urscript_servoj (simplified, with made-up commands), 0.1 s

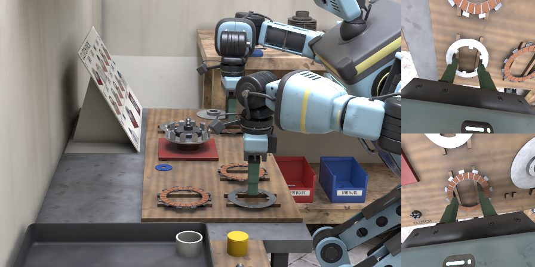R joints 135 36 -91 116 -82 90 -101, 453 -122 835, 0 0 -100, 2 -100 0, 46. L joints 142 73 -100 116 97 -93 36, 457 374 832, 0 -1 -100, -12 -99 1, 45. Torso joints 256. Base. Camera 666 1685 1374, -7 -95 -31, -100 6 3
right: servoj([2.3611, 0.6211, -1.5951, 2.0297, -1.4250, 1.5710, -1.7591])
right: rq_move(148)
left: servoj([2.4819, 1.2735, -1.7449, 2.0192, 1.6938, -1.6145, 0.6225])
left: rq_move(151)
set_torso([0.256])
set_base([0.000, 0.000, 0.0000])

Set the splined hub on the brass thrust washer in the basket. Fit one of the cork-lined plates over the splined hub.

right: servoj([2.3323, 0.6267, -1.6108, 2.0420, -1.4604, 1.5519, -1.7541])
left: servoj([2.4516, 1.2752, -1.7554, 2.0227, 1.6623, -1.5891, 0.6136])
